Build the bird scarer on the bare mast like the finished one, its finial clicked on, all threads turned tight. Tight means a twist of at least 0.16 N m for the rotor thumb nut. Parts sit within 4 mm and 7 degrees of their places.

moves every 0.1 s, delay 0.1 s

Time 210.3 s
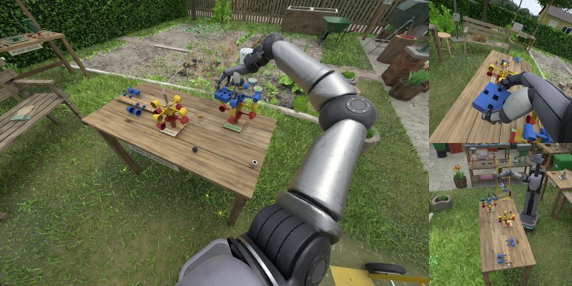C550 R507570371469587461422500562053t514505604i520571606m505571605r492536547e566546307 E467550

hold
B507501501
B518503502
B530504504
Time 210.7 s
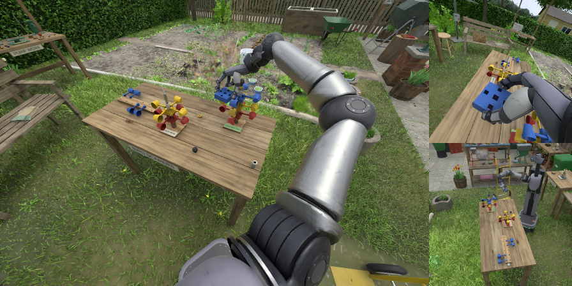C550 R506569371469587461422499562053t514505604i520571606m505571605r492536547e564547308 E467550

B541506505
B550508506
B558509507
B563510508
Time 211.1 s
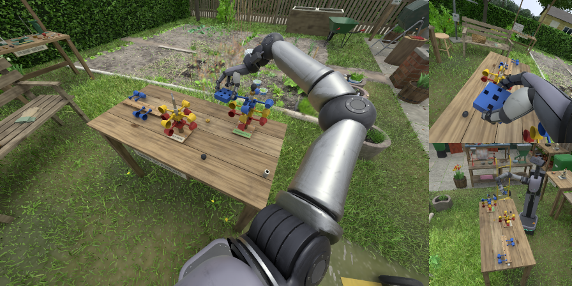C550 R506570371469587461422500562053t514505604i520571606m505571605r492536547e565546307 E467550

B567510508
B567510508
B566510508
Rt500515499 B562510508
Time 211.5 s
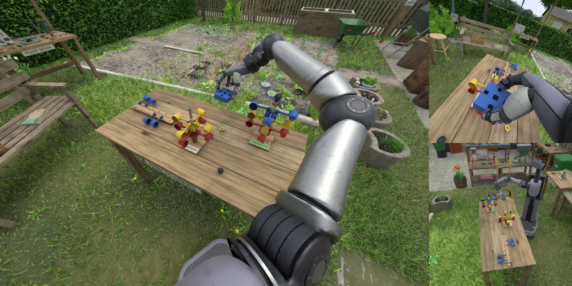C550 R507570371469587461422500562053t514505604i520571606m505571605r492536547e566546306 E467550

B556509507
B548507506
B539506505
B529504504
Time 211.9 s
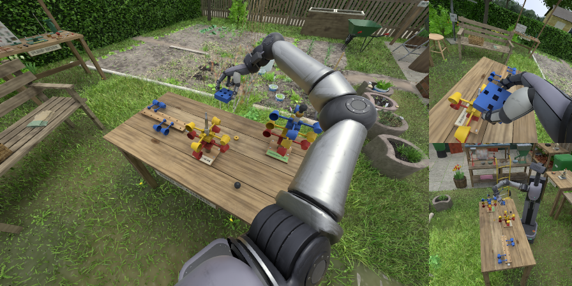C550 R507570370469587461422500562053t513505604i520571606m505571605r492536547e566546306 E467550

B517503502
hold
hold
hold
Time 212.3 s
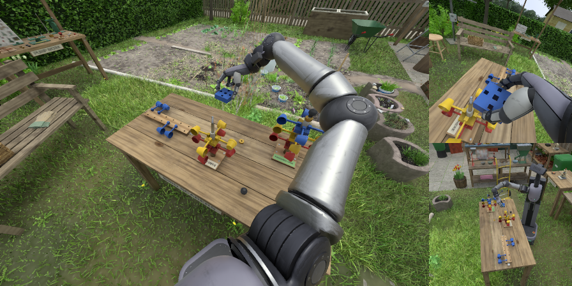C550 R507570370469587461422500562053t513505604i520571606m505571605r492536547e566547306 E467550

hold
hold
hold
hold
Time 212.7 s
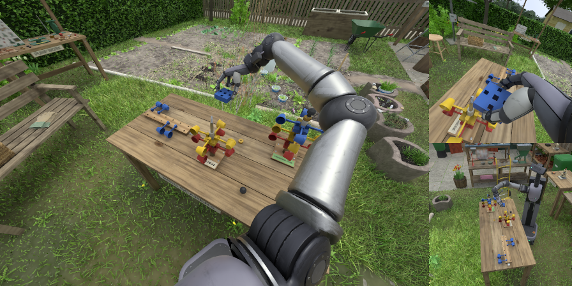C550 R507570371469587461422500562053t513505604i520571606m505571605r492536547e565546307 E467550

hold
R497506502500497500500
R493514506499494500500
R486526510499490501500
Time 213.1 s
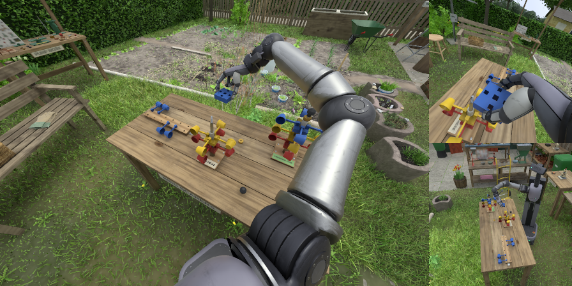C550 R506572371470587460420500560053t513505604i520571606m505571605r492536547e564547308 E467550

R481533509499487501500
R480531501499489501500
R482524491499492501500
R487513488
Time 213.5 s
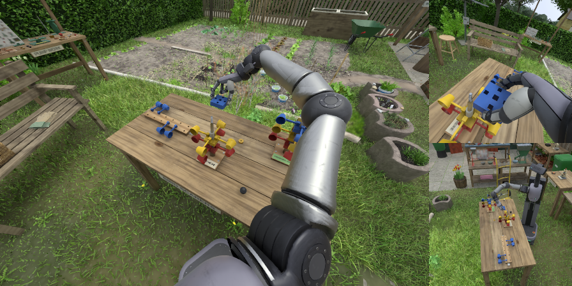C550 R501581373474586455414500551053t513505604i520571606m505571605r492536547e558548312 E467550

hold
hold
hold
hold
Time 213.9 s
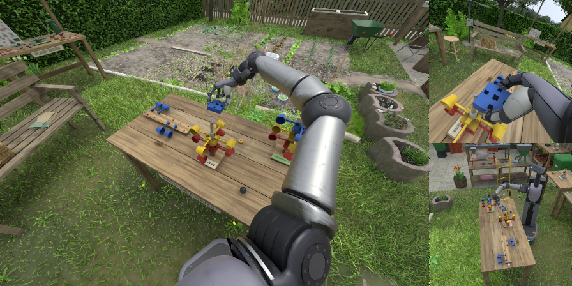C550 R499583371474585455413500549053t513505604i520571606m505571605r492536547e559549312 E467550

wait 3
R500499499t499515499
hold
hold
R496499492
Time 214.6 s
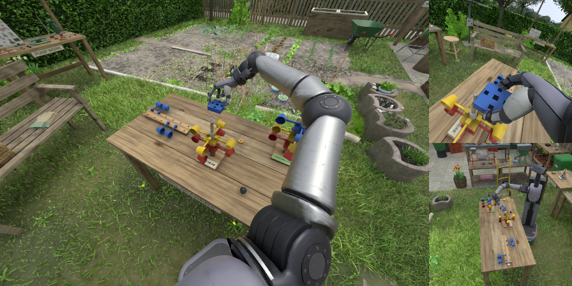C550 R499583371474585455413500549053t512505604i520571606m505571605r492536547e559549312 E467550

R492500486
R488500478501500499500
R486501475
R487503476
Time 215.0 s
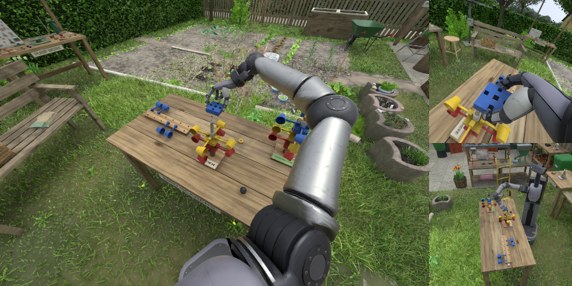C550 R496583366475586455413500549053t512505604i520571606m505571605r492536547e562549310 E467550

R489506481t502515499
R493509488
R496512493
R498517497
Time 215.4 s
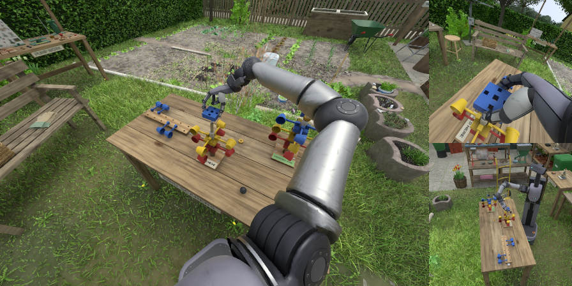C550 R494585361475586456413500549053t513505604i520571606m505571605r492536547e565550308 E467550

R499521498
R499522499
R499520499
R500518499
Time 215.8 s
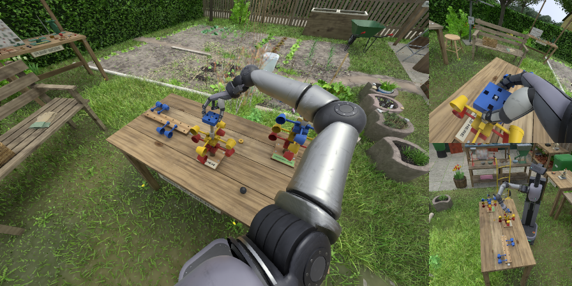C550 R494593361475586455413500549053t513505604i520571606m505571605r492536547e565552309 E467550

R500515499
R500510499
hold
hold
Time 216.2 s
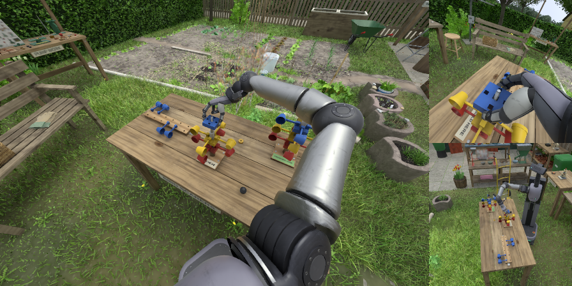C550 R494596361475586455413500549053t513505604i520571606m505571605r492536547e566553309 E467550

hold
hold
R499508499
R499517499
R500525499
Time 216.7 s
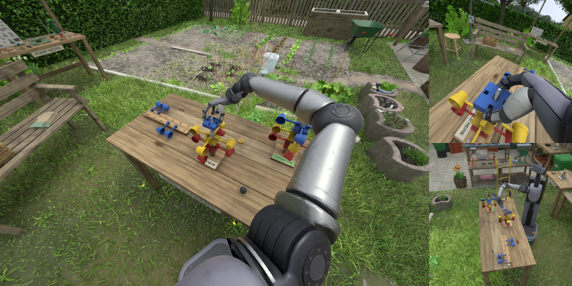C550 R494598361475586456413500549053t513505604i520571606m505571605r492536547e566553309 E467550

R500526499
R500523499
R500519498t500511500i500495500m500493499
Rt500504500i500498500m500498500
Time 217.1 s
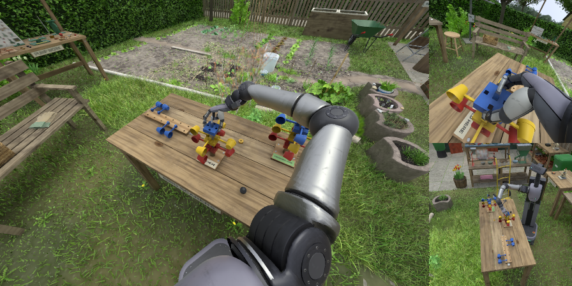C550 R494606361475586455413500549054t513505604i520571606m506571605r492536547e565555310 E467550

R500506499t500499500i500501500m500501500
Rt500498500i500502500m500502500
Rt500497500i500503500m500503500
R499499499t500496500i500504500m500504500
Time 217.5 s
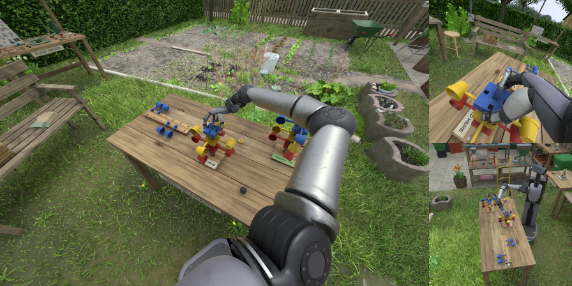C550 R494608361475586455413500549058t513503604i520574606m506574605r492536547e565556310 E467550

Rt500492500i500508500m500509500r500499504
Rt500494500i500507500
Rr500499504
Rr500499505
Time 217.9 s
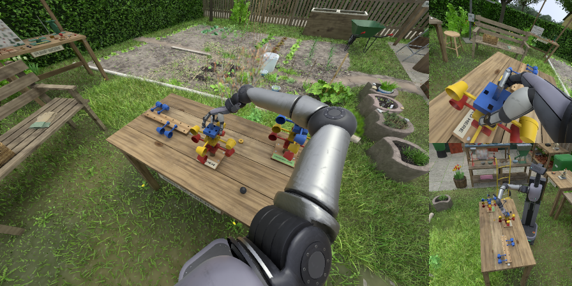C550 R494608361475586455413500549073t513496604i520582606m506582605r492535550e565556310 E467550

hold
Rr500500504
Rr500500502
hold
hold
